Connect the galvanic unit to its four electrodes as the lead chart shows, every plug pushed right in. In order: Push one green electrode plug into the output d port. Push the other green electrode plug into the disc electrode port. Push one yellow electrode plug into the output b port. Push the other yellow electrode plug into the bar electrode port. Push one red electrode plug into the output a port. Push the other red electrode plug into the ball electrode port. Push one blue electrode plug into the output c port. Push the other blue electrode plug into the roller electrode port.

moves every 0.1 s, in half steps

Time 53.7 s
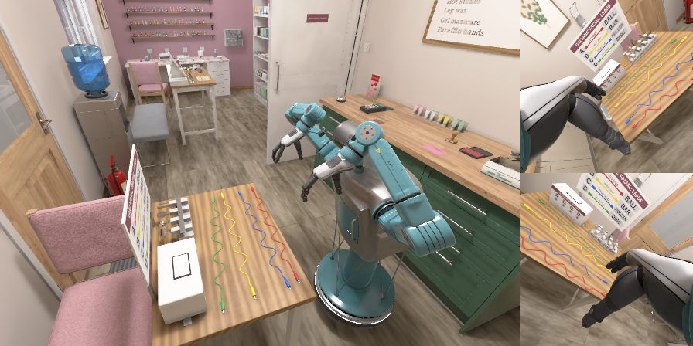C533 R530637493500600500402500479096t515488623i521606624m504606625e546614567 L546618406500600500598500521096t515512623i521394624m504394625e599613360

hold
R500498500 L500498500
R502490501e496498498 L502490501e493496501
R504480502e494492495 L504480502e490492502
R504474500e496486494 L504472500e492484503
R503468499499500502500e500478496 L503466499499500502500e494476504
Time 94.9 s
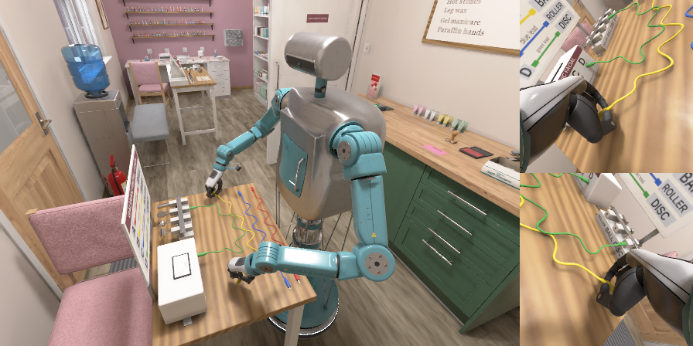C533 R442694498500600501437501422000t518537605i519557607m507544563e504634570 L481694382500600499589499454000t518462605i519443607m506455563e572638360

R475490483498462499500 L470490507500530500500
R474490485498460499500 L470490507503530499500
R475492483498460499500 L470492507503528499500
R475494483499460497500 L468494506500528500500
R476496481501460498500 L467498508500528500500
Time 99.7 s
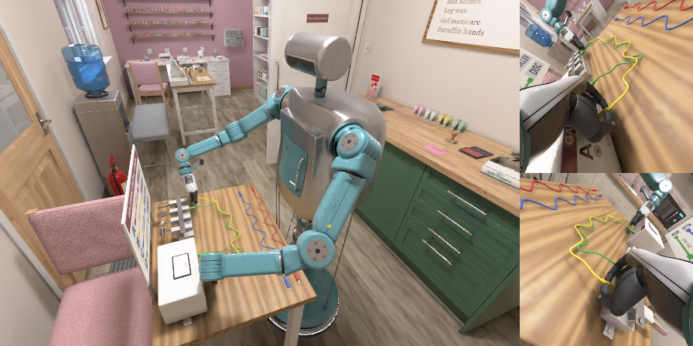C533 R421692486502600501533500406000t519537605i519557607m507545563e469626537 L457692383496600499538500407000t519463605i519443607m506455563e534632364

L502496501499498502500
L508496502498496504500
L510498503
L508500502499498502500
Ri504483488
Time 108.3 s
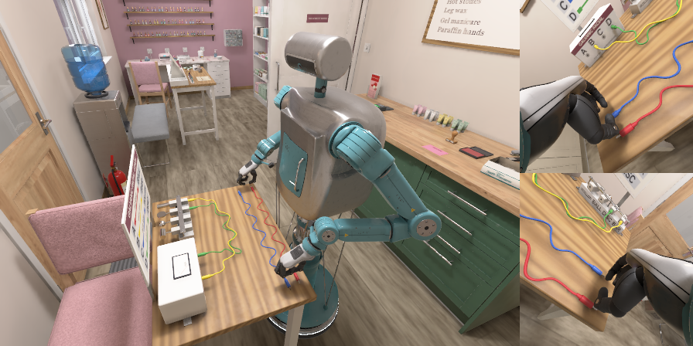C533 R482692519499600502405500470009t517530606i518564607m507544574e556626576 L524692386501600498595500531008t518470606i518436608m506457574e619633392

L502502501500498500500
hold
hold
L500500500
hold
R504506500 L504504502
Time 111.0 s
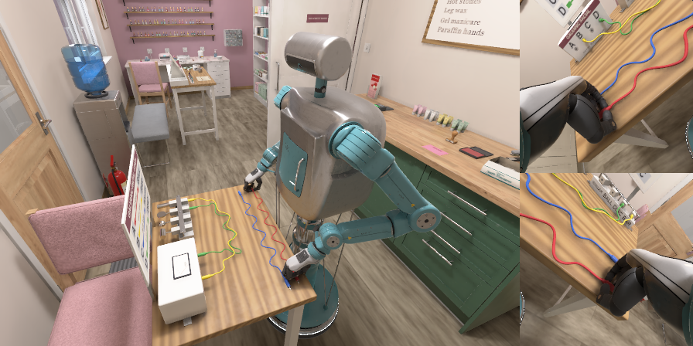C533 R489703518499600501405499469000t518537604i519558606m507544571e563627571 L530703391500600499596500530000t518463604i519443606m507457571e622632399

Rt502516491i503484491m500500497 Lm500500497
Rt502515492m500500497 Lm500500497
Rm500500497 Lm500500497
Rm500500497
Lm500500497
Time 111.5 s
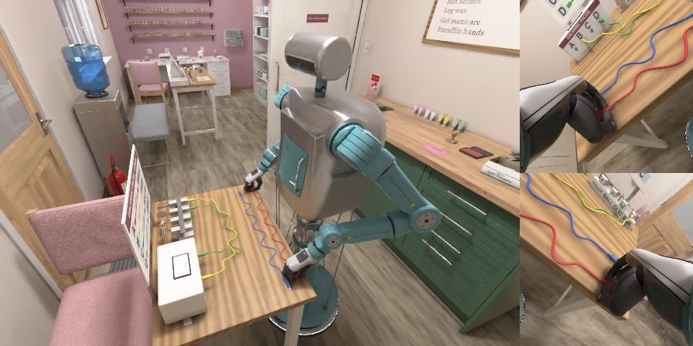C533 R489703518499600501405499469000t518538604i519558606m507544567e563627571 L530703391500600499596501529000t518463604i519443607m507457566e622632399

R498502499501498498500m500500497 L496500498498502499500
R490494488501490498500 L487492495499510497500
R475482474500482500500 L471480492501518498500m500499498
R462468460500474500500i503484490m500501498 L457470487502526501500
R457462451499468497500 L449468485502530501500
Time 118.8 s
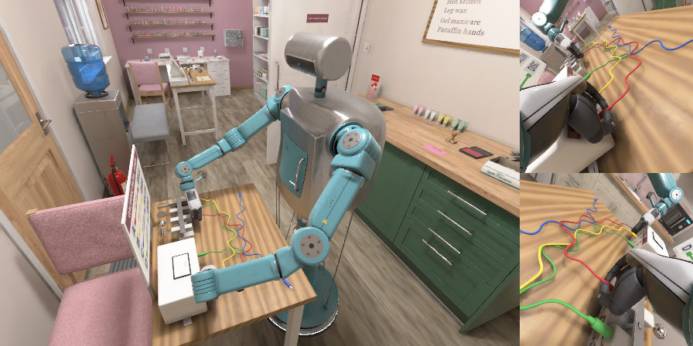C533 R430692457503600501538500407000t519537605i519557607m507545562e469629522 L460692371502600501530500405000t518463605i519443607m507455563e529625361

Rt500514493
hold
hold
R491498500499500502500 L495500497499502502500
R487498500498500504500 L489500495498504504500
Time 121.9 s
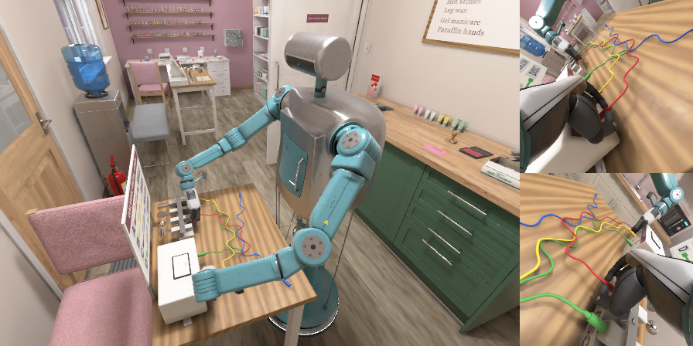C533 R428692457496600499538501407004t519534606i518560607m507545562e470629524 L458692371495600498527500404003t520466606i518440607m507455563e530626361

Rt500498500 Li500498500
Rt500500499 Lt500501499
Rm500499502 Lt499500500i500499500m500501505
R500498500t499499500m500499506 L500498500t498501501m500501506
R505486503500506500500i500501501 L506488501500492500500t498501501i500499500m500500506
R514474507498514499500m500500506 L514476503500484500500m500500506
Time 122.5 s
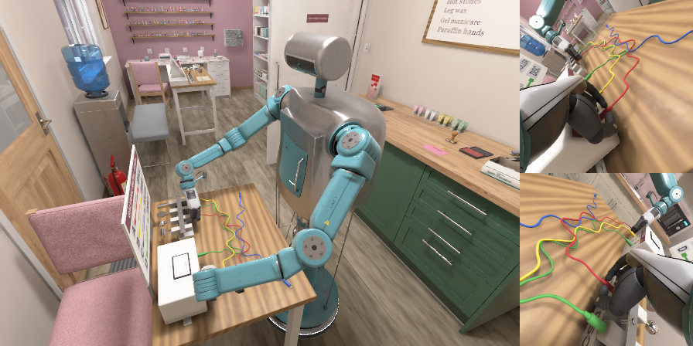C533 R429690457496600499536501407005t518532606i518562608m507544567e470629525 L458691371495600498528500404006t519468606i518438607m507456568e531626360

R522470518500524500500t499499501m499500506 L529468506500474500500m500501505
R528472528500532500500t499498501i499502500m499500505 L538470508503466499500t499502500i499498500
R533480537498538499500 L546480510503462499500m500500502
R535492542498538499500 L549492509503462499500
R533500546500538500500t500499500m500500501 L551498510502462501500
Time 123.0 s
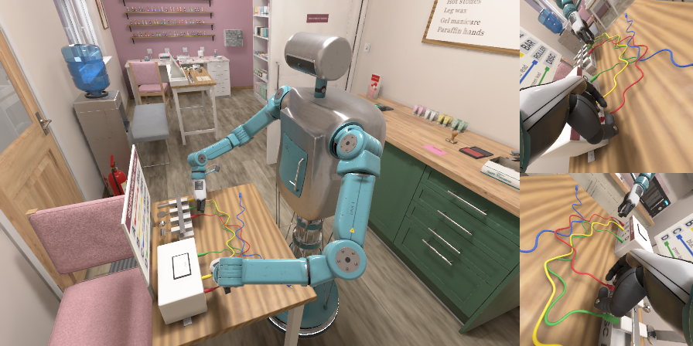C533 R436685465496600500508500400008t517530607i518564608m506544573e477633544 L468685373496600497555500417009t518470606i518436607m507456574e551628352

R532500548501536498500 L552500508502460501500
R534500548499536497500 L554502509503460499500
R535502547498538499500 L552502508503460499500
R535504547500538500500 L552502508501462498500
R535504547500536500500 L552502508501462498500
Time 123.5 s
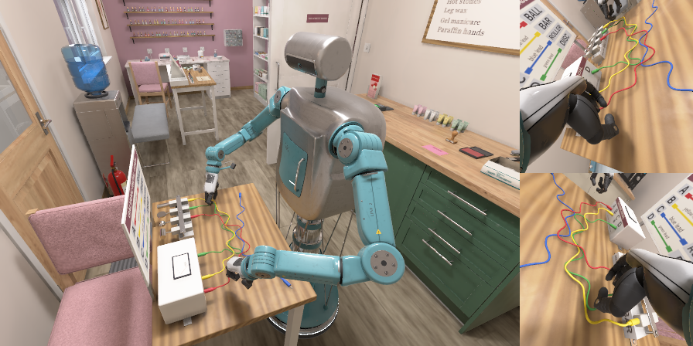C533 R445685477497600500474500403009t517530606i518564608m506544574e489633561 L482685375498600497581500441009t518470606i518435608m507456574e571626348

R535504547500536500500 L552504508502460501500
R535504547501538498500 L553504511502460501500
R535504547501538498500 L553504511503460499500
R533506546500538500500 L551506510501460498500
R533506546500536500500 L552506508501462498500
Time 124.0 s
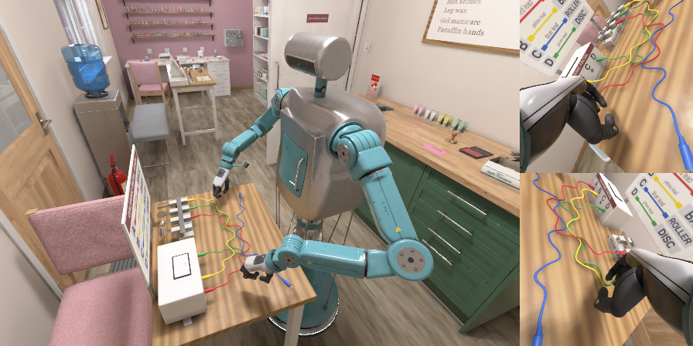C533 R454686490498600501443499418009t517530606i518564608m506544574e504632572 L496686377499600498597501474009t518470606i518435608m507456574e587624350

R534506548500536500500 L552506508500462500500
R535504547500538500500e558492527 L552504508500460500500
R535506547500538500500 L551504510500460500500
R533506546501538498500 L552506508501460498500
R533506546501536498500 L552506508501460498500
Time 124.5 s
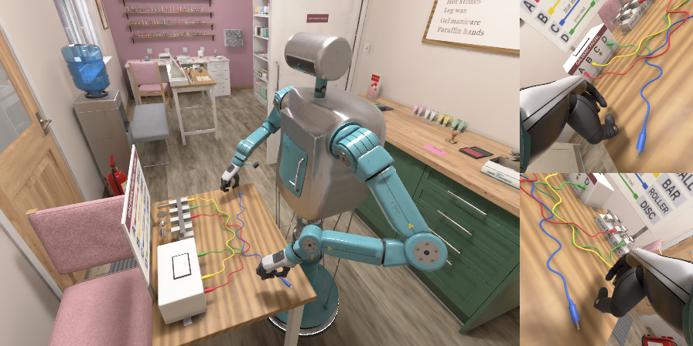C533 R463687502499600501419499441009t517530606i518564608m506544574e520630579 L510687380499600499600501510009t518470606i518435608m507456574e603628362

R532504543500534500500 L547504508500464500500
R528504537500530500500 L543504508500468500500
R520502526500522500500 L531504505499478497500
R512502517502514501500 L519502503499486497500
R504502509 L508502502
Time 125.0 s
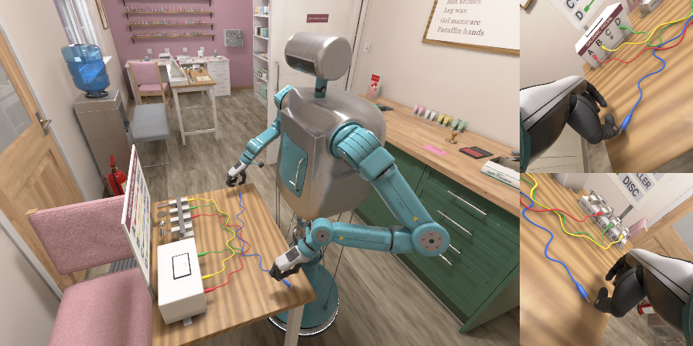C533 R469688511499600501407499462009t517530606i518564608m506544574e533629580 L519688381501600499594500534009t518470606i518435608m507456574e613630375

R503502504501504498500 L504502502500496500500
R502500501
R500500500500500500500 L500500500
hold
R500500500
hold
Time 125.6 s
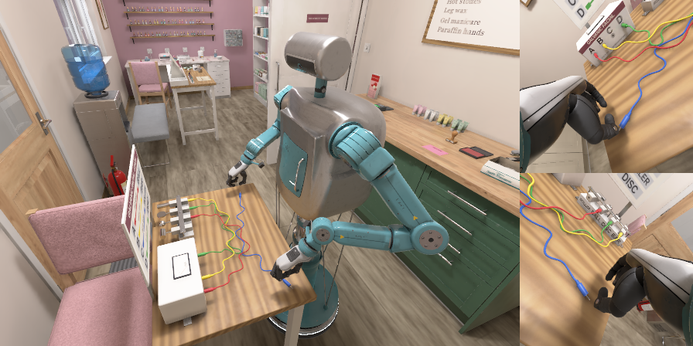C533 R469688511499600501407500463009t517530606i518564608m506544574e533630580 L520688381501600499593500536009t518470606i518435608m507456574e614631376

R501504498500502500500 L499504502500498500500
R503510495500508500500 L501508503500492500500
R507518490500514500500 L500518504500484500500
R510526485500520500500 L501526507500476500500
R511534483502524501500 L500534509497472501500
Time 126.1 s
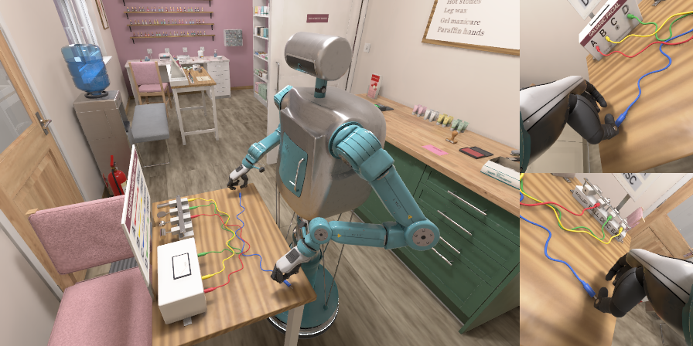C533 R471692509499600501403500474009t517530606i518564608m506544574e538635574 L520692383501600499588500548009t518470606i518435608m507456574e614635384

R512536481502528501500 L501536512497470501500e492532570
R512534481500526500500 L502534510500470500500
R511528483500520500500 L501526507500476500500
R505522489500514500500 L499522506500484500500
R502520496 L500520504
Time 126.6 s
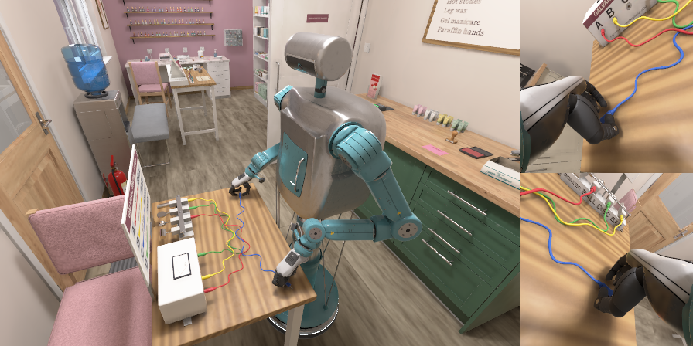C533 R473700505500600502400500493009t517530606i518564608m506544574e546643561 L520700385501600499576500565009t518470606i518435608m507456574e611641398

R501518498 L499520502
R501518498 L500518500
R500514500 L500514500
hold
Li500500501
Rt500503500i500498501 Lt500498501i500502501
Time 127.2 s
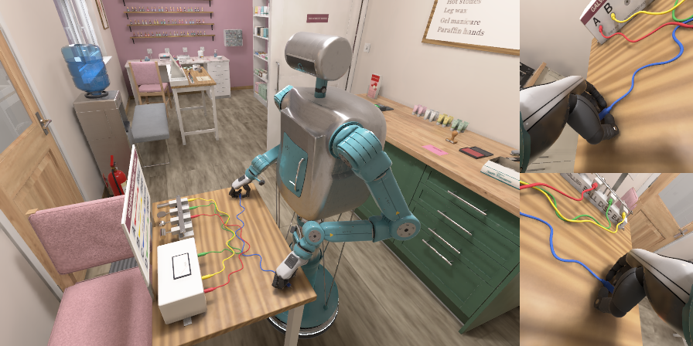C533 R473702505499600501400499493009t517530606i518563607m506544574e547643560 L520703385500600499576501565009t518470606i518436607m507456574e611642400

Rt500505500i500496501 Lt500495501i500504501
L502504501
Ri500496500 Lt500497500i500504501
Rt500502500i500496500 Li500504501
Ri500496501 Lt500499500i500505501
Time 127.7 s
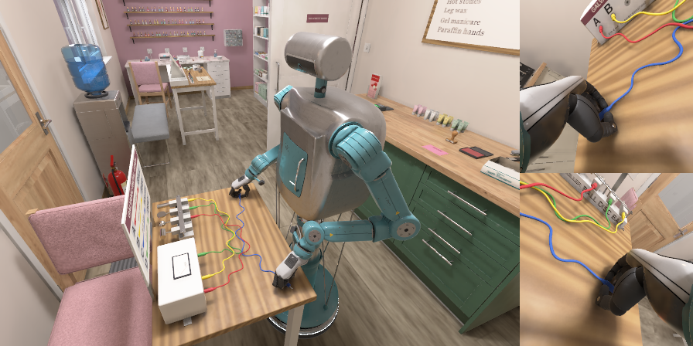C533 R473702505499600501400499493002t517535606i518560607m506544574e547644560 L520703384500600499576501565002t517465606i518440608m507456574e611642400

Rt500498500i500500501 Lt500500499i500502499
Rt501504497i501495497m500500499 Lt501492495i502508495m500500498
Rt502512493i502488493m500500497 Lt502485491i503514491m500500497
Rt502517490i503484491 Lt502483490i503515491m500500497
Ri503486492m500500497 Lt503483490i503516491m500500497
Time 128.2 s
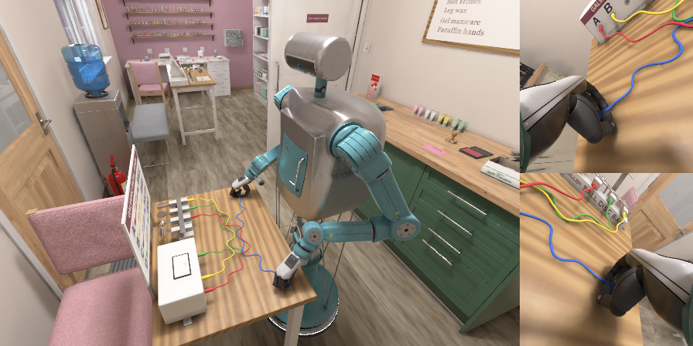C533 R473703505499600501400499493000t518537604i519557606m506544571e547644560 L520703384500600499576501565000t518463604i519443606m507456571e611642400

Rt502516492i503484492m500500497 Lt502484491m500500497
Rm500500497 Lm500500497
Ri503484491m500500497 Lm500500497
Rm500500497
Lt503484491m500500497
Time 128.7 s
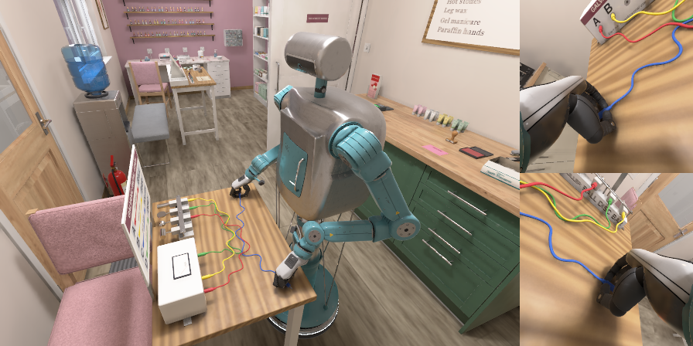C533 R473703505499600501400499493000t518537605i519557606m506544567e547643560 L520703385500600499576501565000t517463604i519443607m507456567e611642400

R500502496501496498500m500500497 L497500501501504498500
R496494487501490498500 L487492503501510498500m500500497
R488482476501480498500 L475482505500520500500
R481470466501472498500m500501498 L463470506500528500500
R478466460500468500500 L458466508500534500500
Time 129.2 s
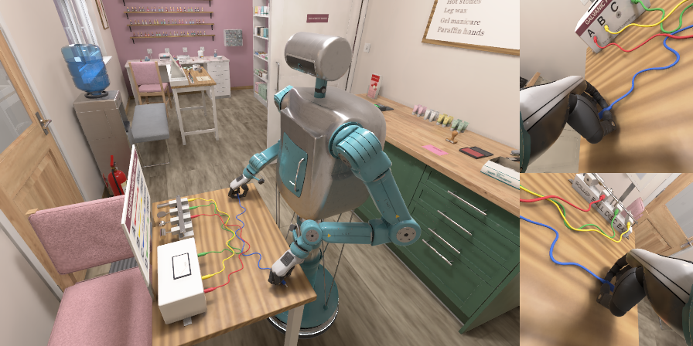C533 R471699500500600502402500480000t517537605i519557607m506544564e541644561 L515699386501600499584500554000t518463605i519443607m507456563e608642393

R477468457498464499500e432498515 L454468510500538500500
R477472457499464497500 L455472509503540499500
R476476459499464497500 L457474510503538499500
R477476457498464499500 L458476508502538501500
R479476458498464499500 L457476510502538501500
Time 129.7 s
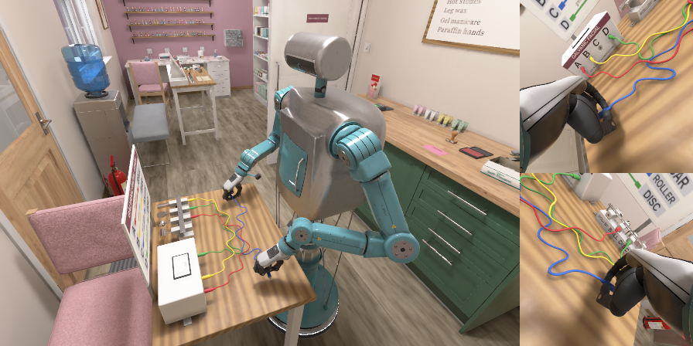C533 R465692489500600502414501450000t517537605i519557607m506545563e524644563 L504692388500600499597500522000t518463605i519443607m507456563e598642376

R479476458498464499500 L455478509501538498500
R479480458498464499500 L455480509501538498500
R477482457498464499500 L455482509502538501500
R477484457498464499500 L455484509502538501500
R478488455498464499500 L455488509502538501500t503484491i504517489m500499499
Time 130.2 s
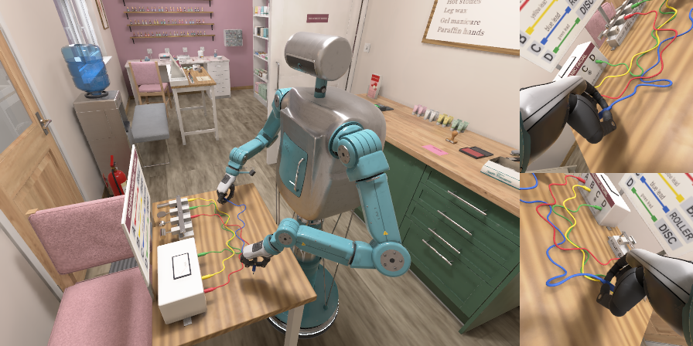C533 R459687478500600501435501424000t517537605i519557607m506545563e507643560 L492687391501600499599499488000t518463605i519443607m507456563e584639363

R478492455498464499500 L454492510503538499500
R477494452498464499500 L454494510503538499500
R477498452499464497500 L453496510502538501500
R477502452499464497500 L453500510502538501500
R477502452498464499500 L452504511502538501500
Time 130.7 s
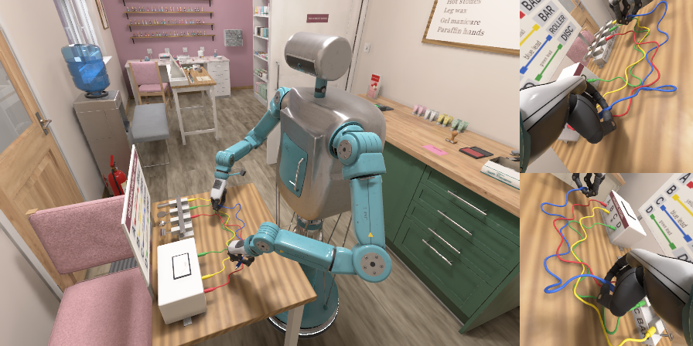C533 R453686465501600501463501407000t517537605i519557607m506545563e493641552 L480686393501600500589499454000t518463605i519443607m507455562e568636358

R477504452498466499500 L452504511502538501500
R477504452498466499500 L452504511502538501500
R476506454498464499500 L452504511503538499500
R476506454500464500500 L452506511501538498500
R475506456500464500500t503515492i503484489 L455508509500540500500
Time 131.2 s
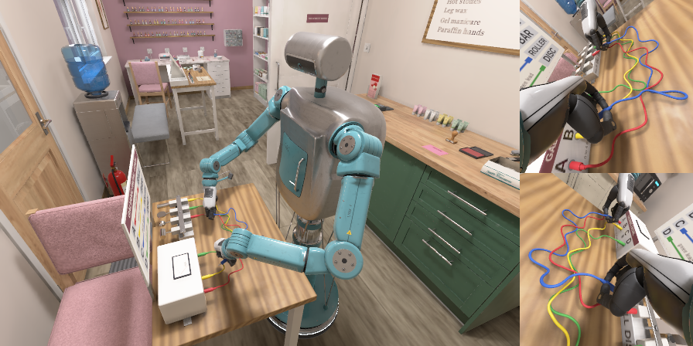C533 R447687453501600501495501400000t517537605i519557607m506545563e481638538 L467687396501600501568500427000t518463605i519443607m507455562e549635359

R475508461498464499500 L457510505500540500500
R473512469498464499500 L460512500500538500500
R472516475500466500500 L463514497500536500500
R475514483500472500500 L471514496500530500500
R482512491499478502500 L479512496502522501500
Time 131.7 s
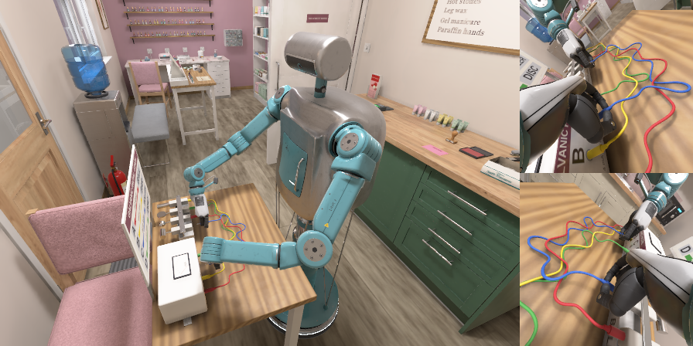C533 R440690445502600501525500403000t518537605i519557607m506545563e473633522 L457690397502600501540500408000t518463605i519443607m507455562e532632366

R488508496499486502500 L487508498500516500500
R495504497500492500500 L492504498499508502500t503485492i504517488
R496502498 L496502498499504502500
R498502499500498500500
hold
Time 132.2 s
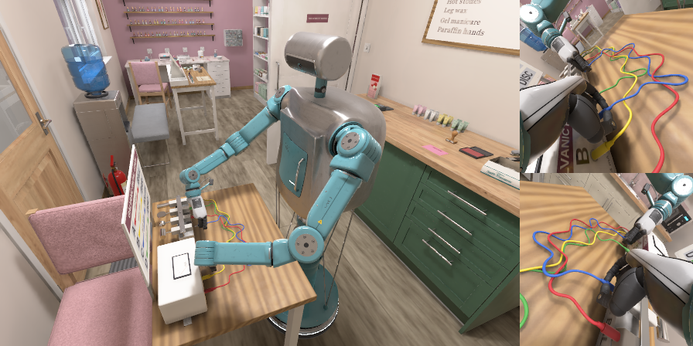C533 R438692444502600501533500405000t518537605i519557607m506545563e472632518 L455692396501600501533501405000t518463605i519443607m507455562e528631368

hold
hold
hold
R497500501500502500500 L498502499501502498500
R494500499500506500500 L494502499502502496500
R491500500500508500500 L491500500502502496500
